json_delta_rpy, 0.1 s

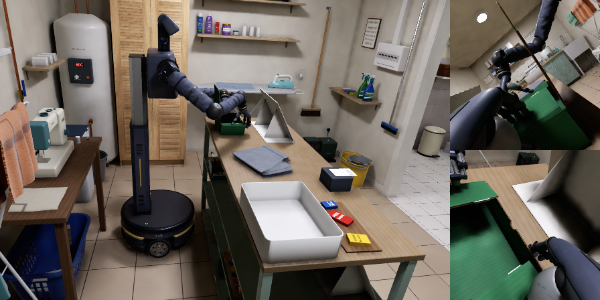R 537 -65 68, -30 2 -95, 84 48 -25, 96, tips 14 -16 122, 21 106 124, 4 106 126, -12 107 122, -28 105 102. L 482 154 85, -1 -62 -78, 2 78 -62, 44, tips 15 -17 125, 21 -76 125, 4 -75 124, -13 -77 121, -28 -79 109. Base. Camera 2 -2078 769, 20 90 -40, 98 -19 7

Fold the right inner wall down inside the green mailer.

{"right": {"grip": 0.96, "thumb": {"thumb_x": 0.7, "thumb_y": 1.5, "thumb_z": -0.8}}, "left": {"position": {"x": -0.2, "y": -1.1, "z": -3.1}, "rotation": {"roll": 3.9, "pitch": -0.2, "yaw": -0.1}, "grip": 0.47}}
